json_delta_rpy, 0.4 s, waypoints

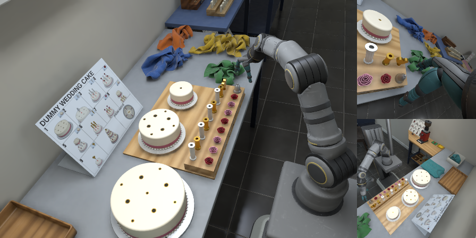R 418 -415 158, -2 5 -100, 76 -65 -5, 81, tips 13 -10 103, 20 89 104, 5 90 105. Base. Camera 183 552 902, 37 -60 -71, -90 -42 -11

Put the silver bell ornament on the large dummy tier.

{"arm": {"position": {"x": 28.0, "y": -16.1, "z": -38.7}, "rotation": {"roll": -1.9, "pitch": -0.6, "yaw": -3.7}, "thumb": {"thumb_x": -0.1, "thumb_y": 0.0, "thumb_z": 0.0}, "index": {"index_x": -0.5, "index_y": 0.0, "index_z": 0.0}, "middle": {"middle_x": -0.5, "middle_y": 0.0, "middle_z": 0.0}}, "base": {"forward": -0.1, "left": -0.1, "turn_left": 0.0}}
